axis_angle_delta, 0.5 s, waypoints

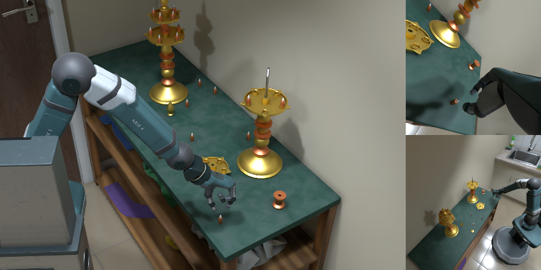R 79 -499 80, -16 -4 -99, 24 -97 1, 13, tips 15 27 124, 15 67 125, 6 43 74. Base. Camera -988 -404 1253, 76 -3 -65, -4 -100 0

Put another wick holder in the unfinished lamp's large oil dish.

position: -0.5 0.6 -1.9; rotation: 0.48 0.86 -0.14 0.2; thumb: 0.0 0.0 0.0; index: 0.0 0.0 0.0; middle: 0.0 0.0 0.0
base: 0.0 0.0 0.0
